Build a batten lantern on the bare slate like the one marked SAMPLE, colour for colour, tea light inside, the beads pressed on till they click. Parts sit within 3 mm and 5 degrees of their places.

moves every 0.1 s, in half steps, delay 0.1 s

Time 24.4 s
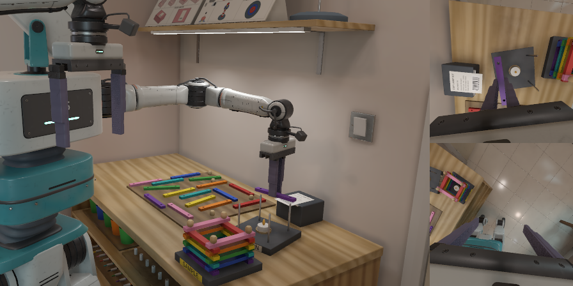C513 R443545439500600500452500412128e384491394 L549613556500600500434500425017e485539593

hold
hold
hold
L499506502502500501500
L499514502
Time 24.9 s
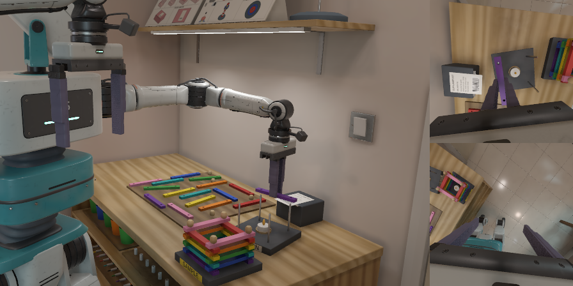C513 R443545439500600500452500412128e384491394 L550613555500600500434500425017e485539593

L499520502
L499526502
L500542500
L500558500
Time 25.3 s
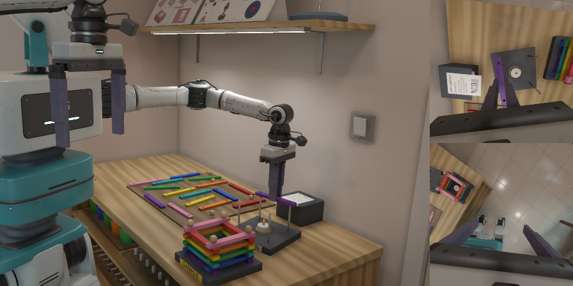C513 R443545439500600500452500412128e384491394 L549617556500600501434500425017e485540593

L500566500
L500566500
L500556500
L500544500
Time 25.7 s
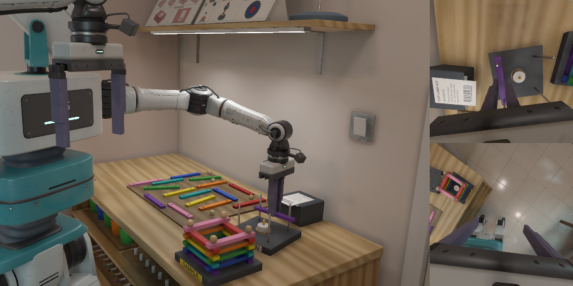C513 R443545439500600500452500412128e384491394 L549630556499600501434500425017e486545591

L500528500
L500516500
L500508500
hold
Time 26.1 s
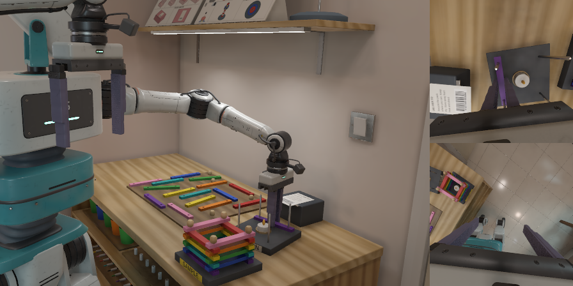C513 R443545439500600500452500412128e384491394 L549637556500600500434500425017e487547590

hold
L500500500500500500510
hold
hold
hold
